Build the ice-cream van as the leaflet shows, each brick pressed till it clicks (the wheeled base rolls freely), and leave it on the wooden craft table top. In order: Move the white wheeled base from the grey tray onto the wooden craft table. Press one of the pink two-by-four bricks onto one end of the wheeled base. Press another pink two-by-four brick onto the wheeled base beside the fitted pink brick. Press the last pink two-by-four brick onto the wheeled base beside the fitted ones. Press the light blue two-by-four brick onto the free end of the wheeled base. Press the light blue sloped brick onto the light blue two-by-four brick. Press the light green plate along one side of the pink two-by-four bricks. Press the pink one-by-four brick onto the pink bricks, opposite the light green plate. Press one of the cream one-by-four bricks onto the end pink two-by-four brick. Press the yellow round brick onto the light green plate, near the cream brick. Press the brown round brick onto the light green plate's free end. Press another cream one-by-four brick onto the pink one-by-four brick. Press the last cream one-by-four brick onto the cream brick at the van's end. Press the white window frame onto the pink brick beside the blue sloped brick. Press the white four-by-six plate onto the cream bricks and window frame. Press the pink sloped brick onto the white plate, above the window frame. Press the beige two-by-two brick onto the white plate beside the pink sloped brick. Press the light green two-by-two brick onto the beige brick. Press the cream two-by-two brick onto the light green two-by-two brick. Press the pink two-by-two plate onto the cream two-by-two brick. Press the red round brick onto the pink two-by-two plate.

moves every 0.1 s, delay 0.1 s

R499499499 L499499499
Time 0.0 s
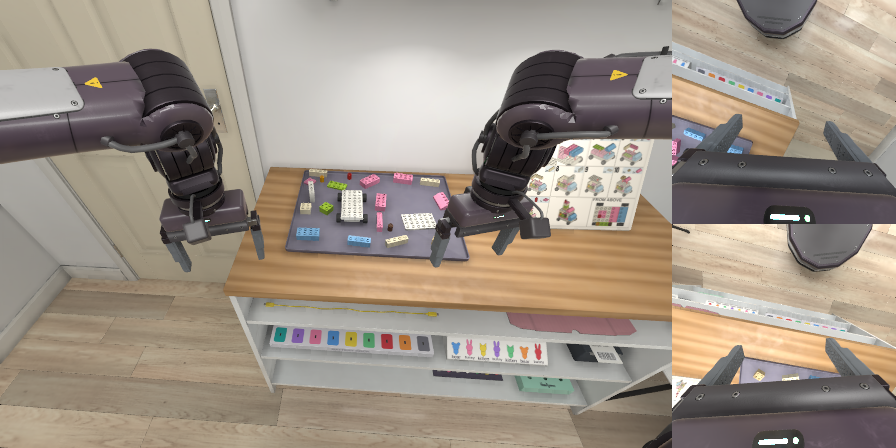C544 R555607337500600500402500479110e602514282 L451606335500600500402500479110e405520278 E487544

B502500502
L499500498 B507500507
R499499499 B514500514
B521500521
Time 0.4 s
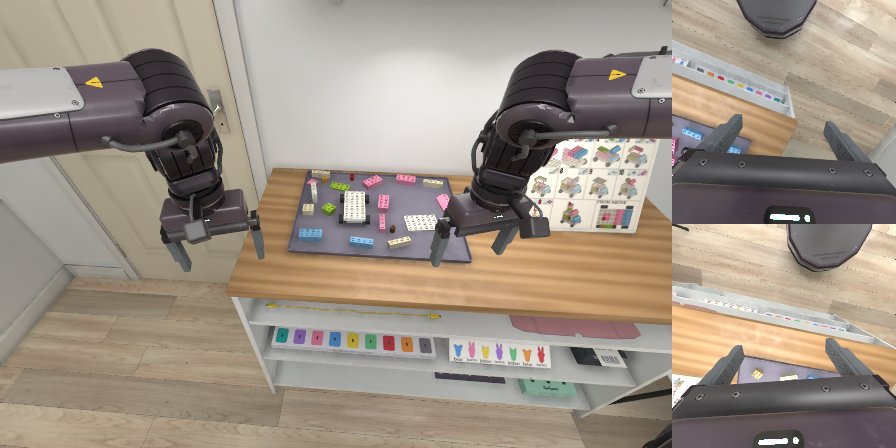C544 R555606337500600500402500479110e601514282 L451605335500600500402500479110e405520279 E487544

B528500527
B534501533
B538501538
B541501541
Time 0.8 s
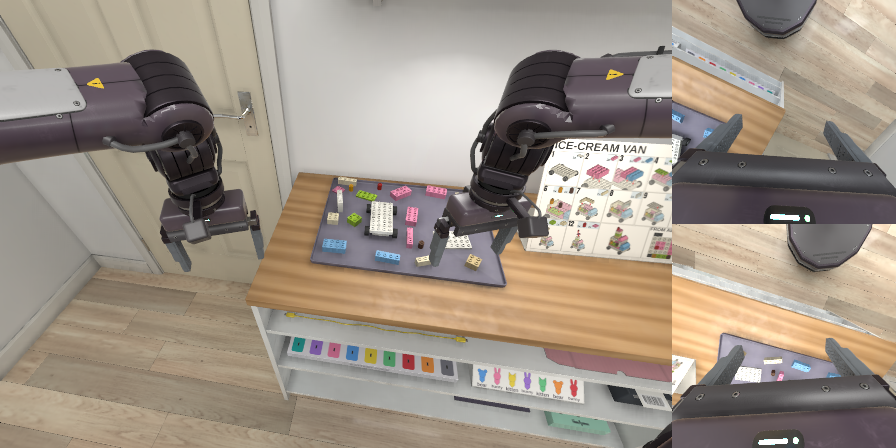C544 R555607337500600500402500479110e602514279 L450606335500600500402500479110e406521277 E487544

B544501544
B546502547
B547502548
B547502547
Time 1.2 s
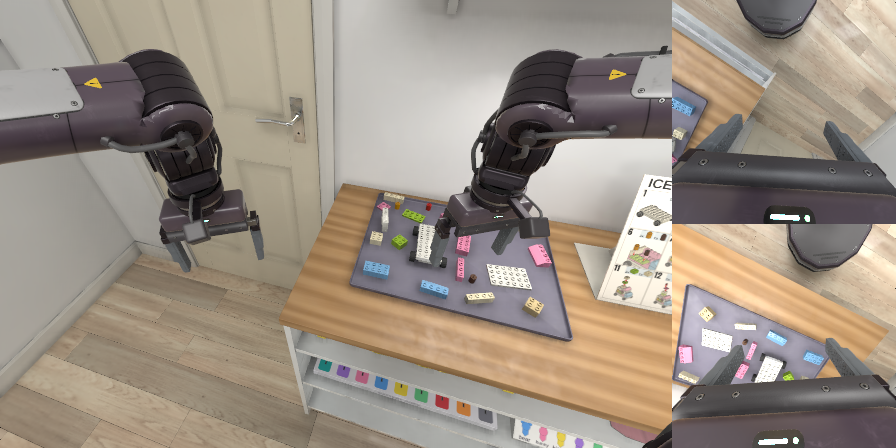C544 R555607337500600500402500479110e603514278 L451606335500600500402500479110e406520277 E487544

B546501545
B544501543
B540501540
B536501536
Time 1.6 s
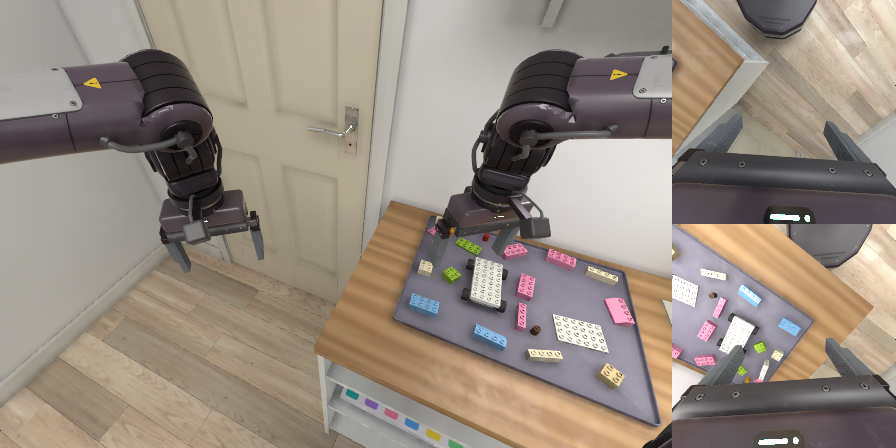C544 R555607337500600500402500479110e603514278 L451606334500600500402500479110e406520276 E487544

B531501532
B526501526
L500499498 B519500519
B512500512
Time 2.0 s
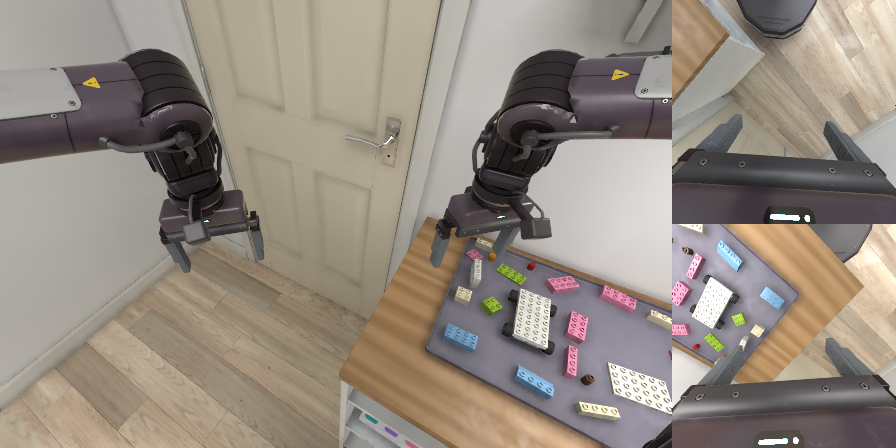C544 R555607336500600500402500479110e603514279 L451606334500600500402500479110e406520276 E487544

B505500506
hold
hold
hold
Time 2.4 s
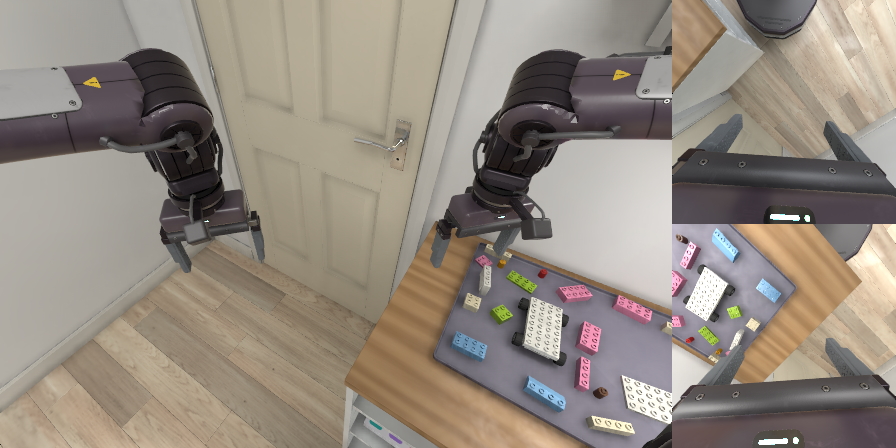C544 R555606336500600500402500479110e602514282 L451606334500600500402500479110e405520277 E487544

hold
hold
hold
hold
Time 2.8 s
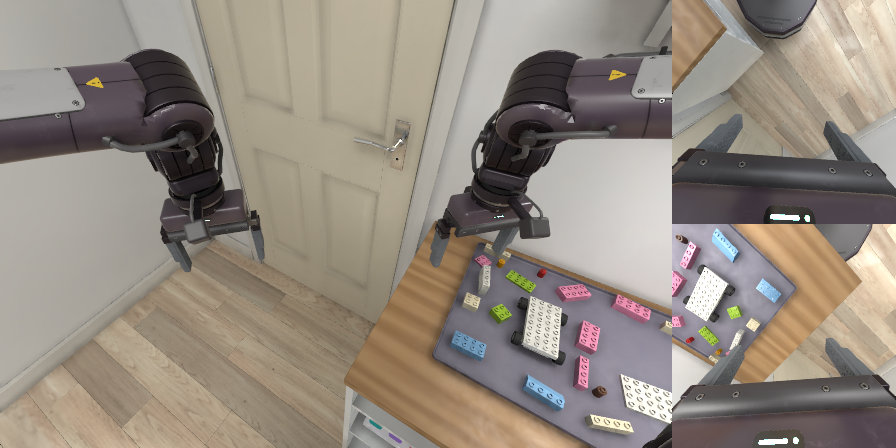C544 R555607337500600500402500479110e602514282 L451606335500600500402500479110e405520278 E487544

hold
R500500498 L499500498
R499505499e497505503 L499506499e502507502
R499513499e497513503 L499513499e502515502
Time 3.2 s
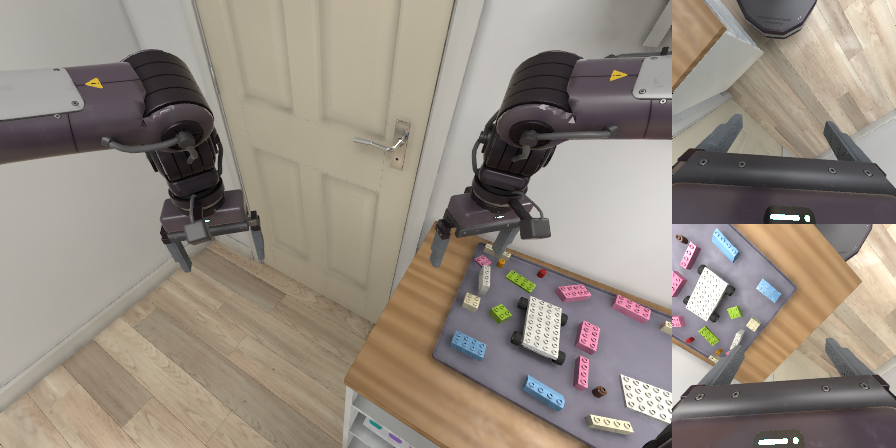C544 R555607337500600500402500479110e602514282 L451606335500600500402500479110e405520278 E487544

R499519499e498519503 L499520499e502521502
R499523499e498521504 L499524499e501523503
R499523499e498520504 L500523498e501523503
R500520498e498519503 L500519498e502520502
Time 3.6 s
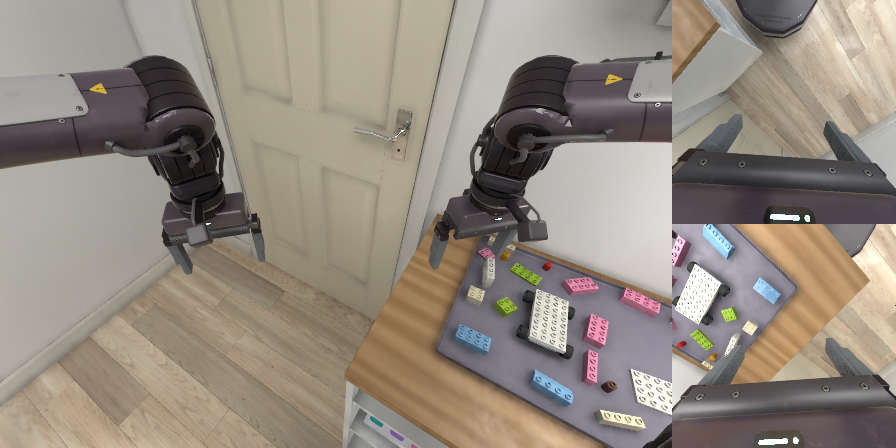C544 R555608337500600500402500479110e601513283 L451608335500600500402500479110e405520278 E487544

R500517498e498518502 L499518498e502519501
R499517498e498518502 L499518499e502520501
R499518498e497519502 L499518499e502520502
R499519499e498520503 L499519499e502521502
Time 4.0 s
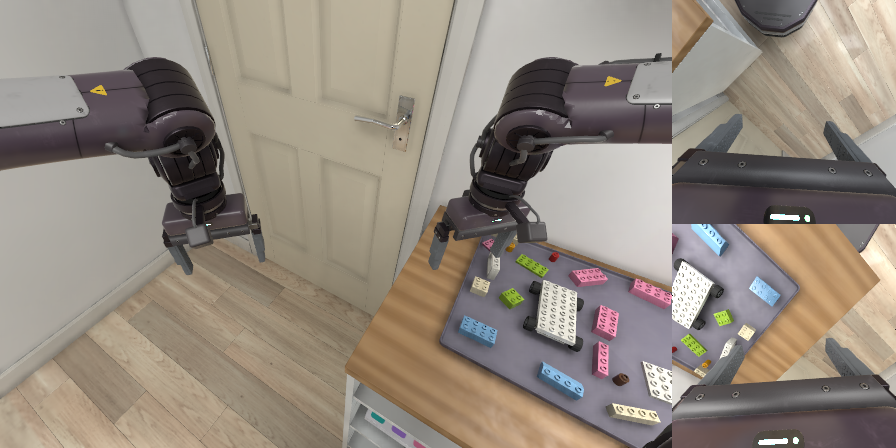C544 R555608337500600500402500479110e601513283 L451608335500600500402500479110e405520278 E487544

R500518499e498519503 L499519499e502521502
R500516499e498518501 L500516498e502519501
R499511498e497516500 L500511498e502516500
hold
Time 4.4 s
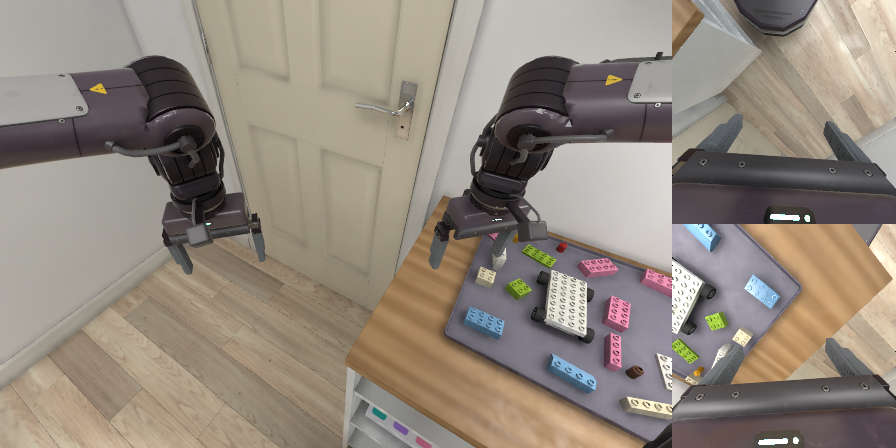C544 R555608337500600500402500479110e602513283 L451607335500600500402500479110e405520278 E487544

hold
hold
R500500499
hold
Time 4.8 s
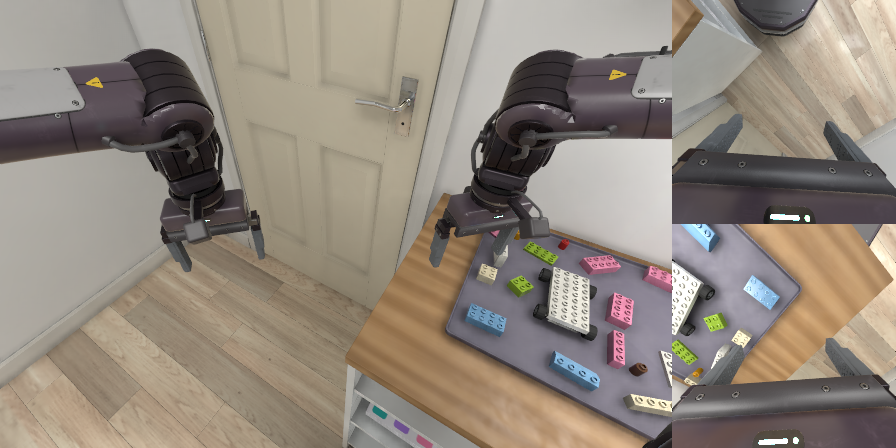C544 R555607337500600500402500479110e601514282 L451606335500600500402500479110e405520278 E487544

E497500
E480500
E451499
E417498
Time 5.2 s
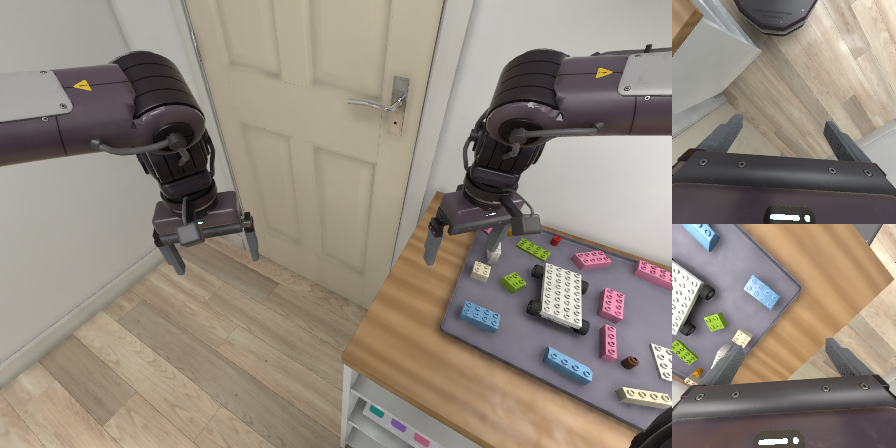C544 R550607339500600500403500474110e599514287 L446606333500600500403500475110e403521274 E484544

E389498
E373497
E373497
E390498
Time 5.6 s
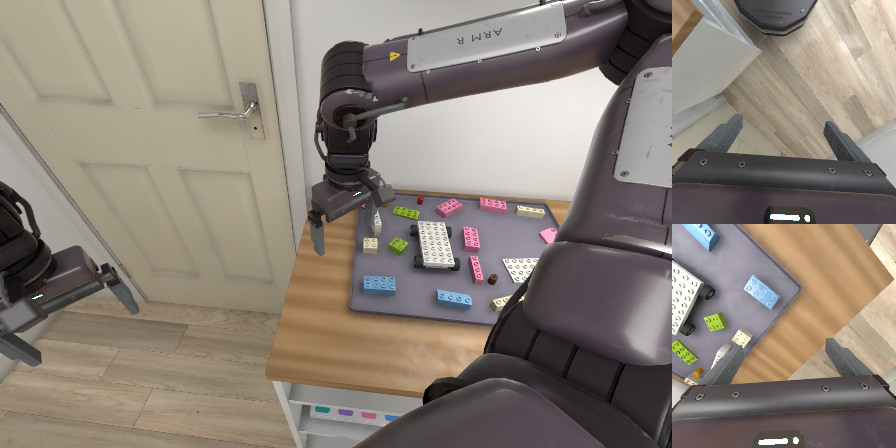C543 R494607352500600500426500433110e561514327 L405606298500600500426500433110e393521226 E457543

E420499
hold
hold
hold
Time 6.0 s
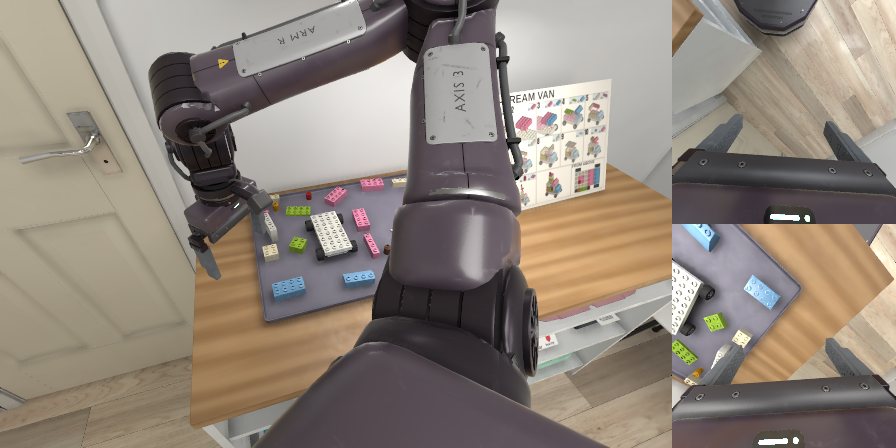C543 R454607344500600500452500412110e526514343 L388606263500600500452500412110e401521191 E438543

hold
hold
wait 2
R505500503500495500466
R510500507500489500500
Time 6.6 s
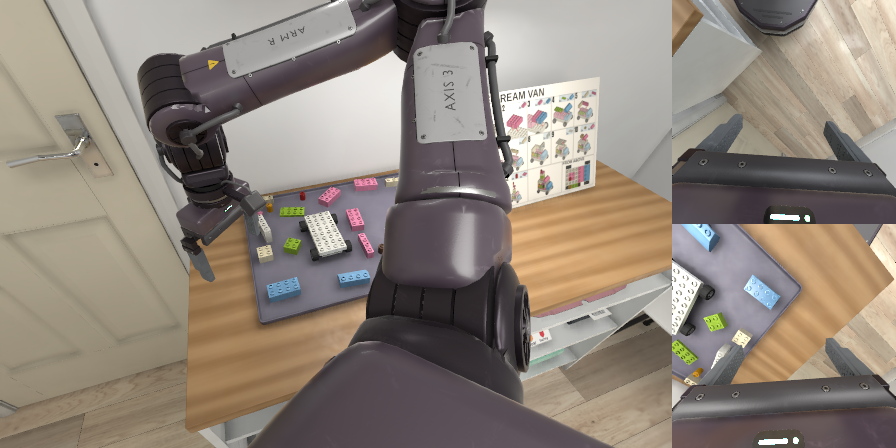C543 R453607343500600500455500411110e524514344 L387606262500600500453500412110e401521190 E437543

R512499509500485500500
R512499509500482500500
R512500509501481500500
R512500509501481500500
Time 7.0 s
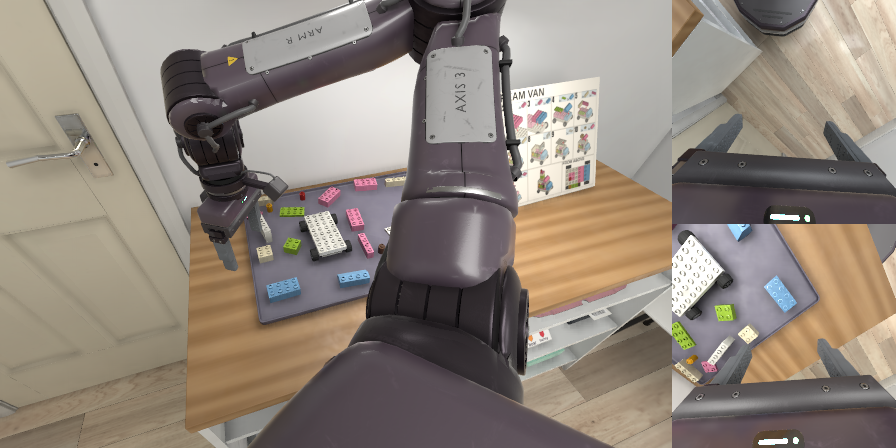C543 R457607348500600499478499402081e529515344 L387606262500600500453500412110e401521190 E437543

R512500509500481500500
R512500509500482500500
R512500509500482500500
R512500509501481500500
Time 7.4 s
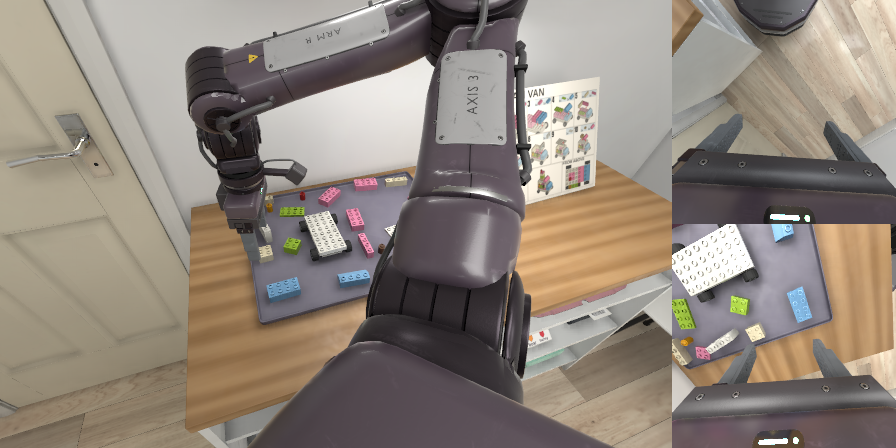C543 R463608352500600499507499400076e534516343 L387606262500600500453500412110e401521190 E437543

R512501509501481500500
R512501509500482500500
R512500509500482500500
R512500509501481500500
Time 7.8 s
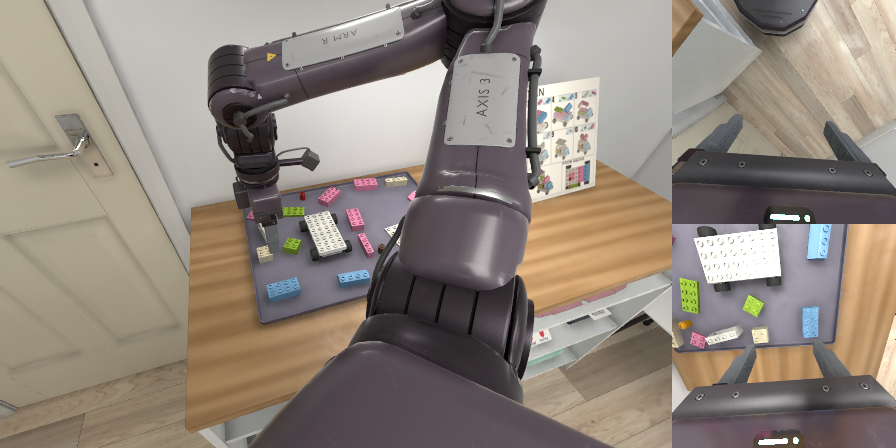C543 R468608357500600499535500406076e538517343 L387606262500600500453500412110e401521190 E437543

R512501509501481500500
R511501509500481500500
R511501509500481500500
R512501509501481500500
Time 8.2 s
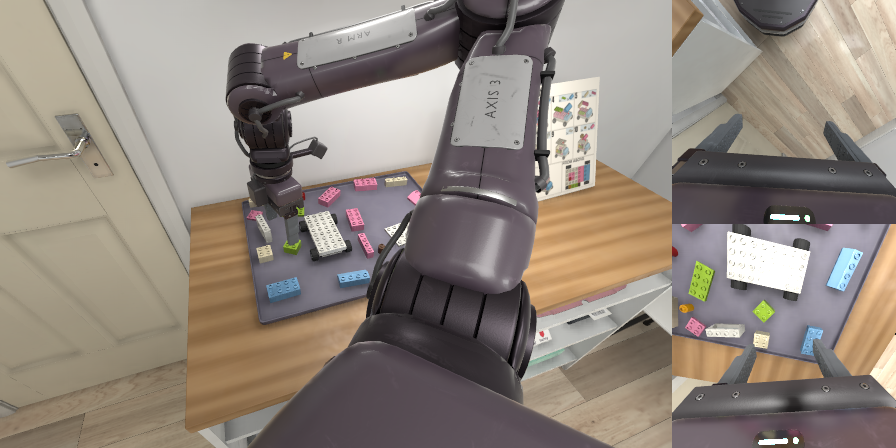C543 R473609361500600499561500421076e542517342 L387606262500600500453500412110e401521190 E437543

R512501509501482500500
R512501509500482499500
R512502509500481499500
R512502508500481500500
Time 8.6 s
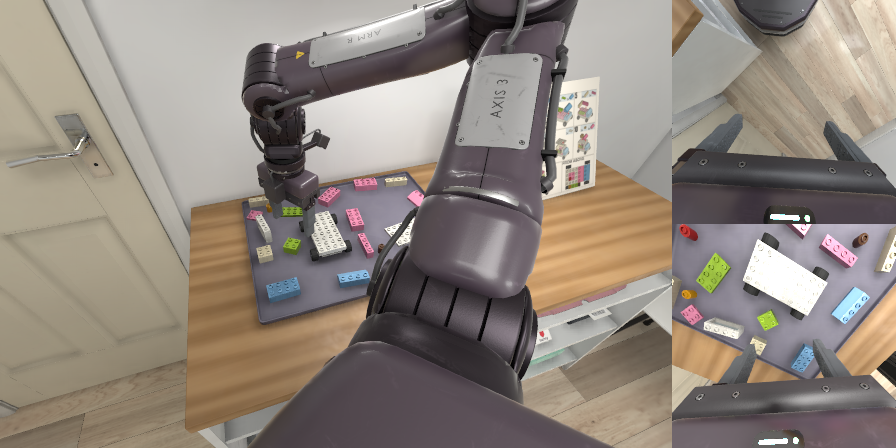C543 R478611367500600500583499444076e544516340 L387606262500600500453500412110e401521190 E437543

R512502508500481500500
R512503509501481500500
R511503509501482500500
R511503508500482500500
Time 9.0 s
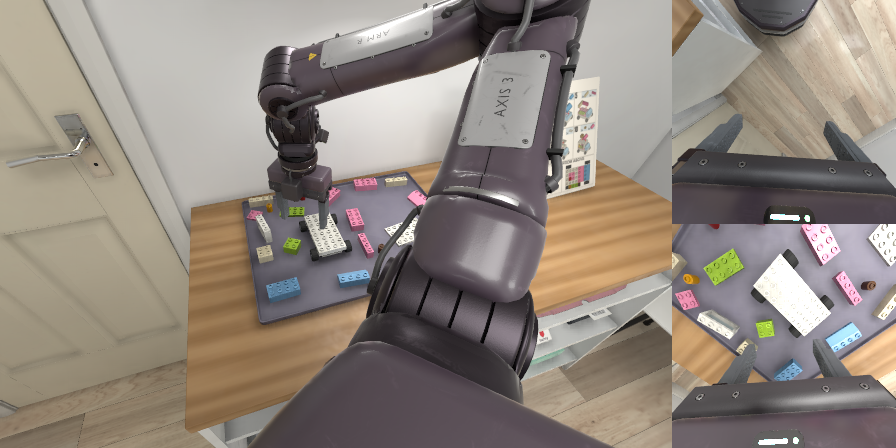C543 R483612370500600500595500467076e546515339 L387606262500600500453500412110e401521190 E437543

R511504508500481500500
R511504508500481500500e497495497
R511505508500482500500e497495497
R511506508500482500500
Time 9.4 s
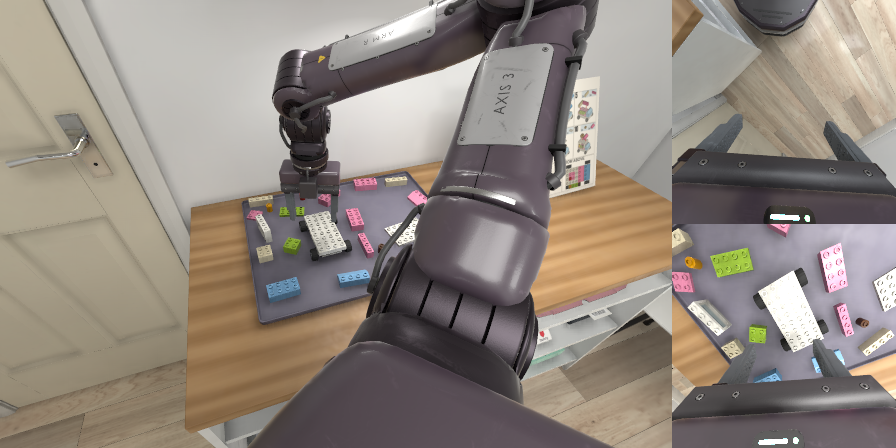C543 R487614375500600500600500496076e546513337 L387606262500600500453500412110e401521190 E437543

R510507507500481500500
R509509506500481500500
R507511504501484500500
R505510503501488500500
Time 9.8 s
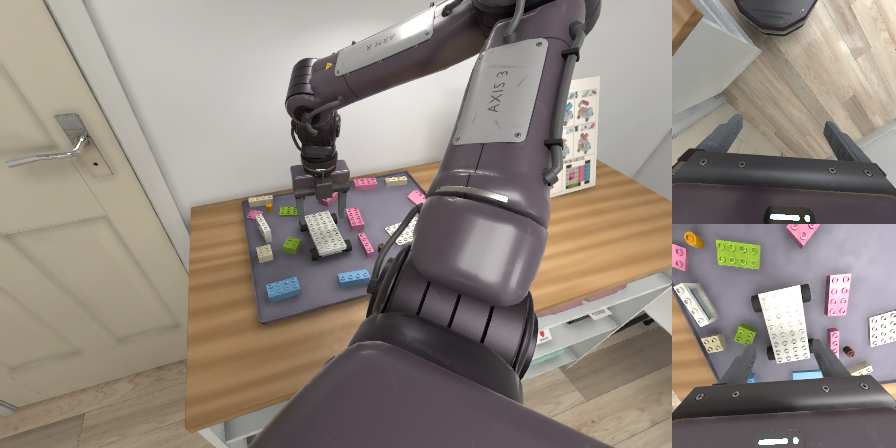C543 R491618378500600499597500524076e545512337 L387606262500600500453500412110e401521190 E437543

R503506500500494500500
R501501499500498501500
hold
hold
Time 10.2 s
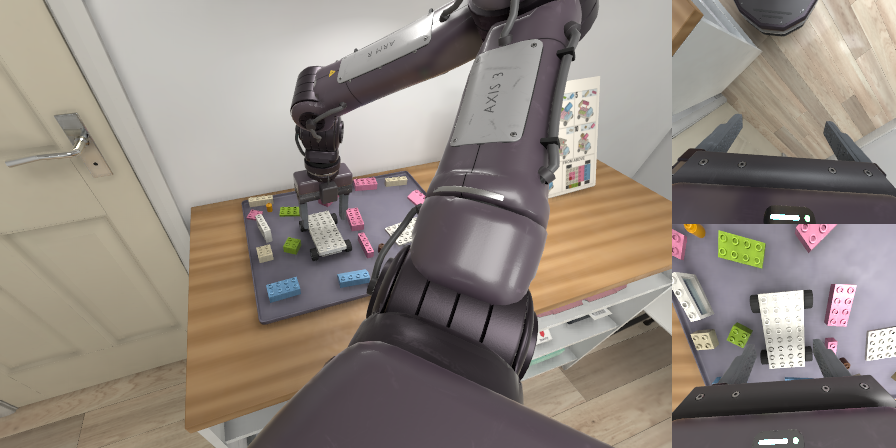C543 R492621379500600500595500533076e545513337 L387606262500600500453500412110e401521190 E437543

hold
hold
R501499498
R501498497
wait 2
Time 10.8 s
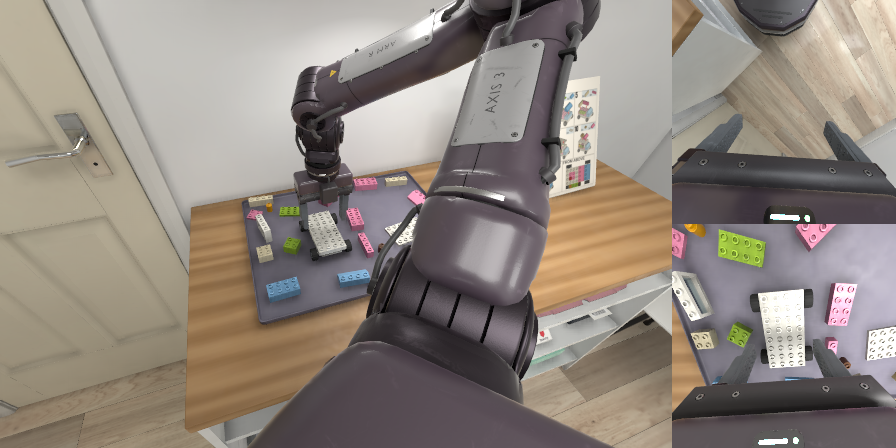C543 R492620378500600500595500532076e545513337 L387606262500600500453500412110e401521190 E437543

hold
R500509503
R499518506
R500514504
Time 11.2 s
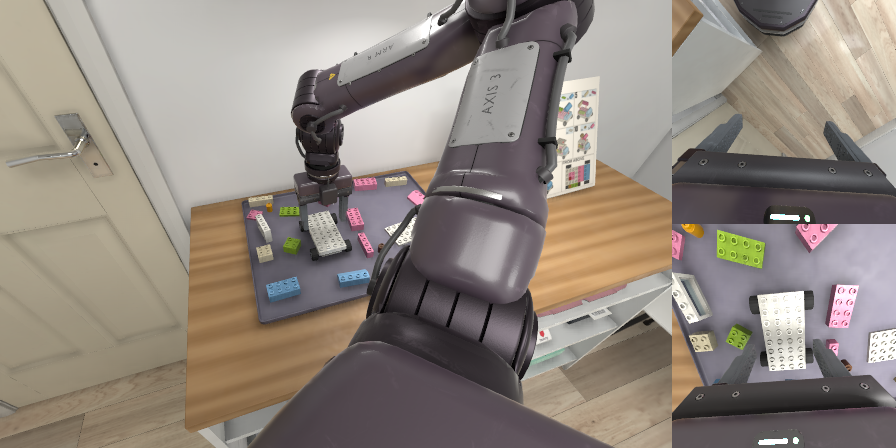C543 R492623380500600500595500532076e544514338 L387606262500600500453500412110e401521190 E437543

R500507501
R500508498
R500512498
R501511499
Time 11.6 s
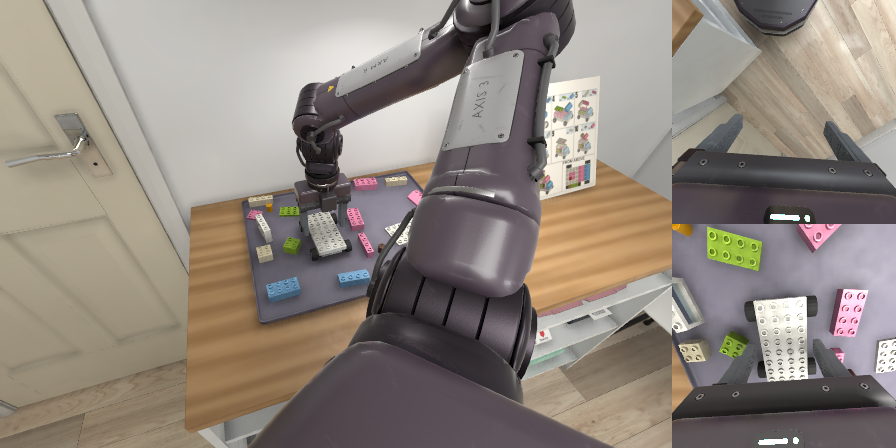C543 R492628380500600500595500532076e543517341 L387606262500600500453500412110e401521190 E437543

R501507499
R501503499
hold
R501499498
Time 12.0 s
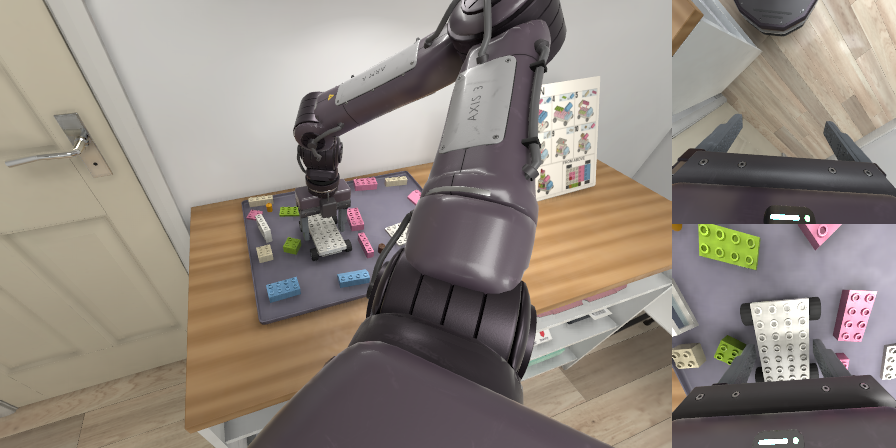C543 R492632380500600500595500532076e543519342 L387606262500600500453500412110e401521190 E437543

R501499498500500500460
R500499499500500500460
R500499499500500500460
hold
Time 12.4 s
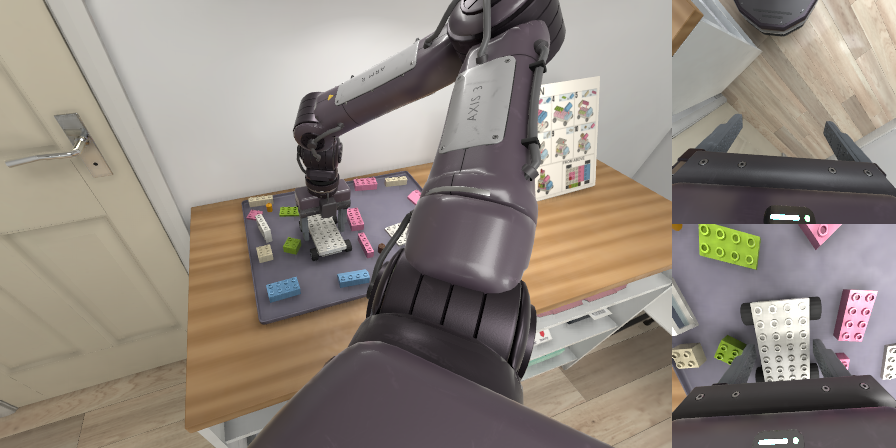C543 R492632380500600500595500532076e543519343 L387606262500600500453500412110e401521190 E437543

hold
R501499498500500500460
R501497498500500500490
R501488498500500500490
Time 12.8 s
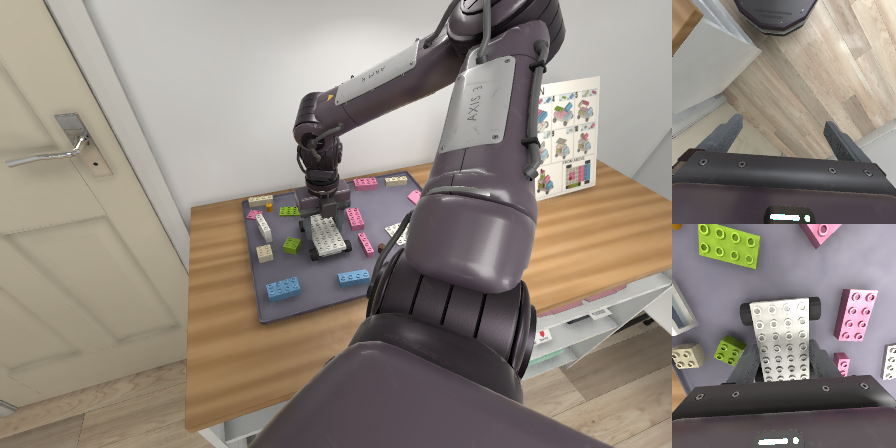C543 R492632380500600499595500532063e543519342 L387606262500600500453500412110e401521190 E437543

R498478497501500500490
R488472487
R477470477
R468475470500501500500e486490498
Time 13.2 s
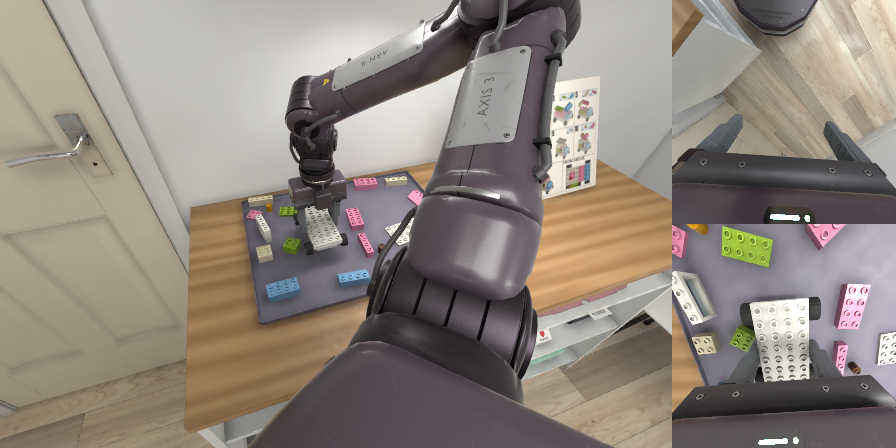C543 R488622377500600500595500532063e543515340 L387606262500600500453500412110e401521190 E437543

R463484465
R461492463
R461496463
R461499463499501500500
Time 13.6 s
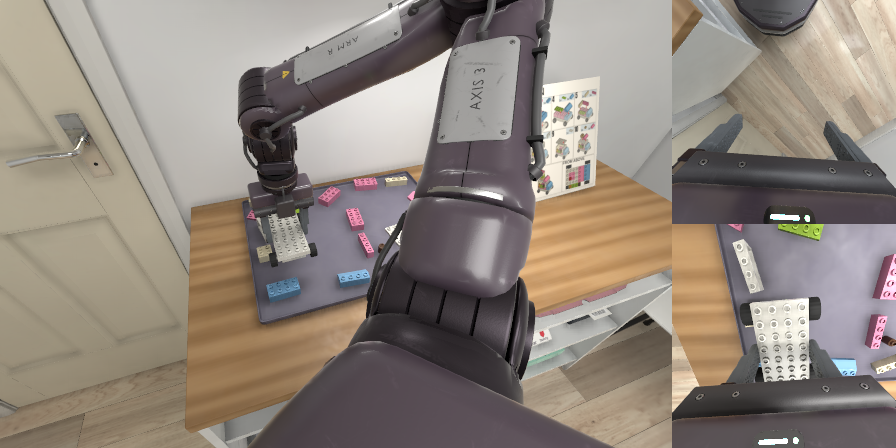C543 R471617362500600501595500531063e537512340 L387606262500600500453500412110e401521190 E437543

R461502463
R461506463
R462511464e458503503
R465516466e461515509
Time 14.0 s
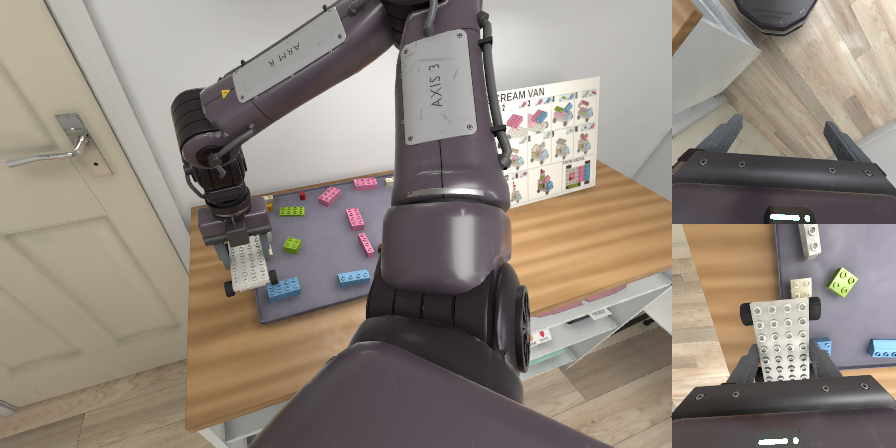C543 R454619346501600500595499531063e521511342 L387606262500600500453500412110e401521190 E437543

R471520472500501501500e465520509
R481520482e473515505
R491517491
R497509496
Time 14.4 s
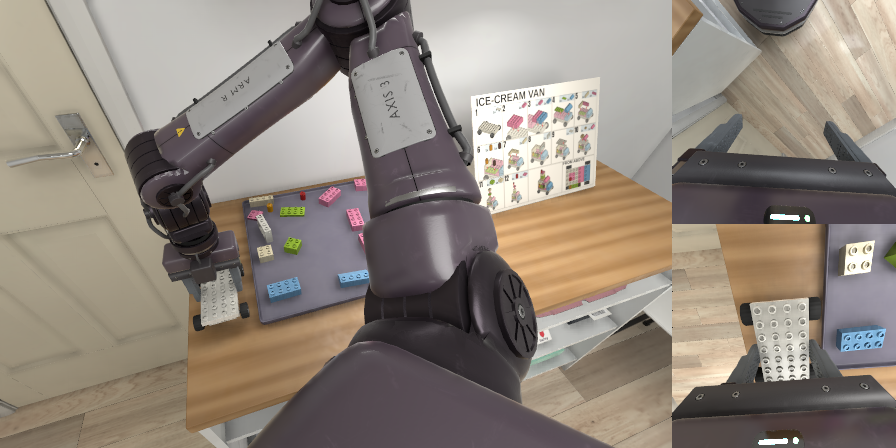C543 R443628336500600500595500530063e507517344 L387606262500600500453500412110e402521190 E437543

hold
hold
hold
R500502501
R500506502
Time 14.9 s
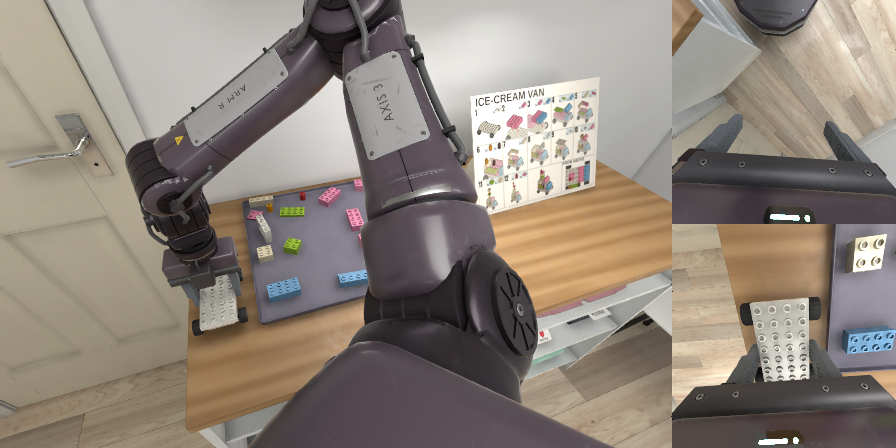C543 R442630336500600500595500530063e505519345 L387606262500600500453500412110e401521190 E437543

R501506501
R501504500
R501503500
R500502499
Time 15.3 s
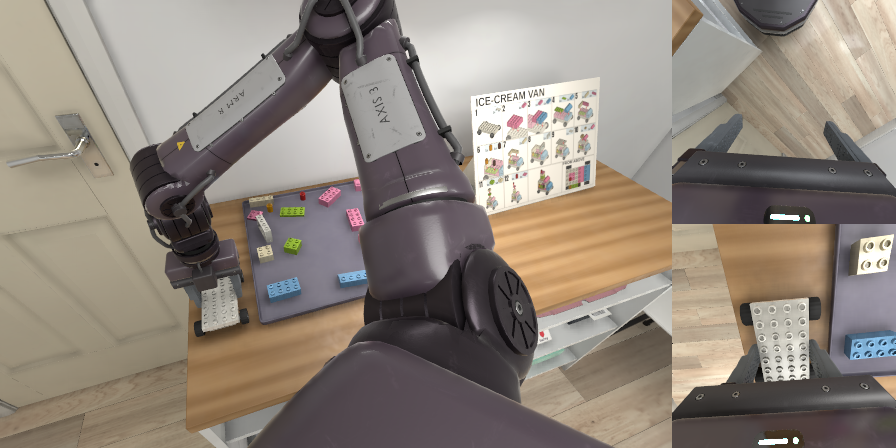C543 R442633337500600500595500530063e504520345 L387606262500600500453500412110e401521190 E437543

hold
R500500499
hold
hold
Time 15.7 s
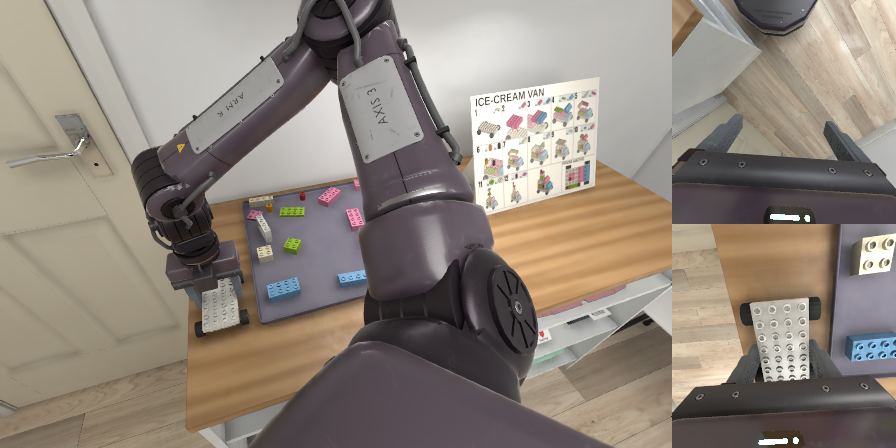C543 R442633337500600500595500530063e503520345 L387606262500600500453500412110e401521190 E437543

hold
hold
R501500498500500500510
hold
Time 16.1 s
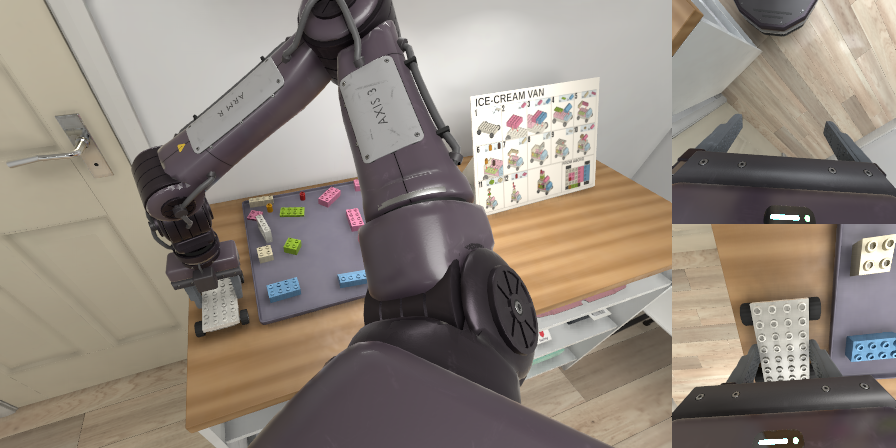C543 R442633337500600500595500530063e503520345 L387606262500600500453500412110e401521190 E437543

hold
hold
hold
hold
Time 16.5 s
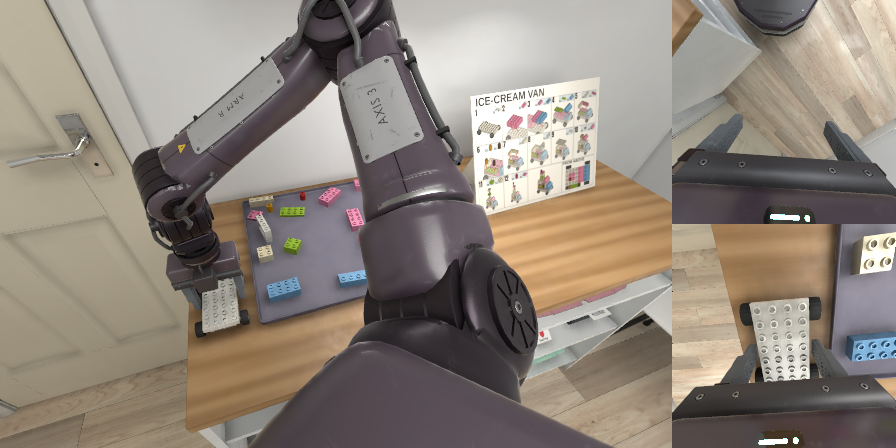C543 R442633337500600499595500530073e503520345 L387606262500600500453500412110e401521190 E437543

R501497499
R501490499
R501481500
R505472504500496500500
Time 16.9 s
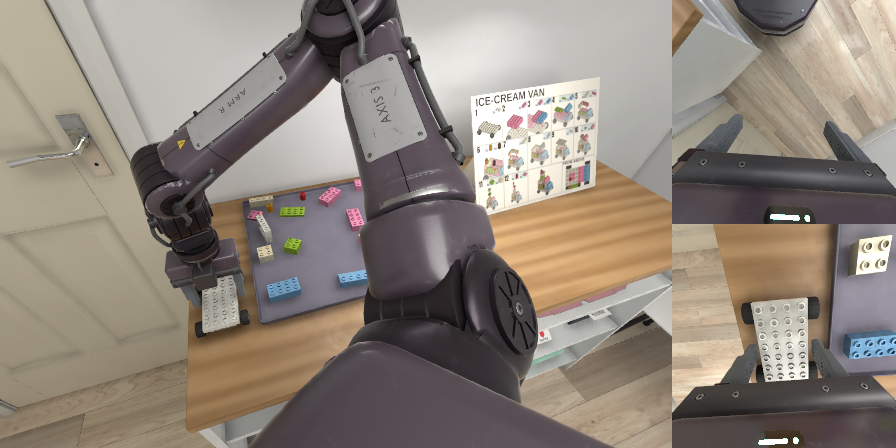C543 R442631337500600499595500530073e504519345 L387606262500600500453500412110e401521190 E437543

R512469509500492500503
R522475516501487500500
R529484523501483500500
R532491526500482499500
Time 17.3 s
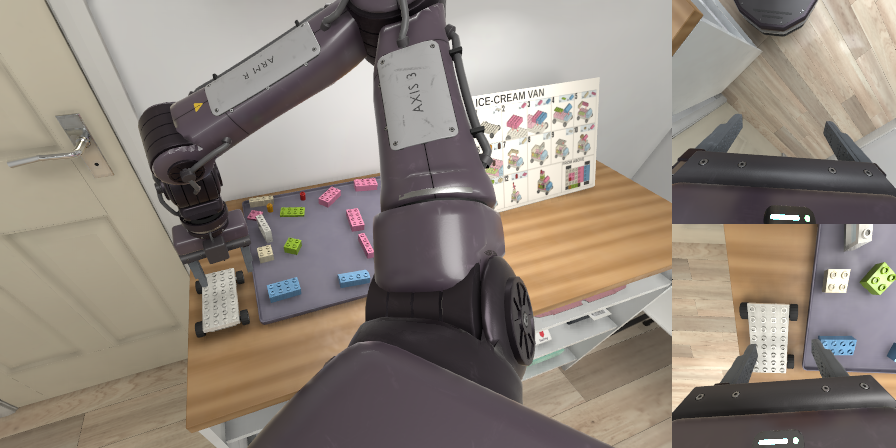C543 R449619343499600500590500544075e515515344 L387606262500600500453500412110e401521190 E437543

R532494527500482499500
R532495527500481500500
R533496527500481500500
R533497527501481500500
